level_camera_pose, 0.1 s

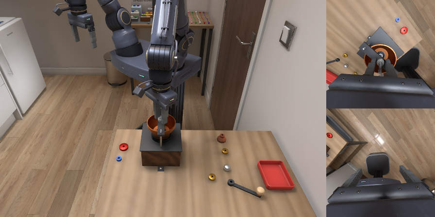R -341 372 971, 0 100 0, -79 0 61, 110. L -7 502 608, 0 100 0, -62 0 78, 29. Base. Camera 1500, 0 61 80, 100 0 0
R415593493500600500421500561110 L498626402500600500438500578029 B500500500

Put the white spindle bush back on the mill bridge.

L498626402500600500438500578036
